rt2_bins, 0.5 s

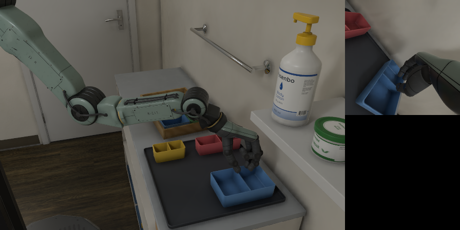R 691 -419 102, 3 -36 -93, 99 -9 7, 19, tips 20 37 148, 31 75 150, 8 75 150, -13 48 80. Base. Camera 226 -994 686, 33 81 -49, 92 -38 -1

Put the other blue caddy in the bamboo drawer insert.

0 128 126 120 126 130 126 214 128 128 128 128 128 128 128 128 128 128 128 128 128 128 128
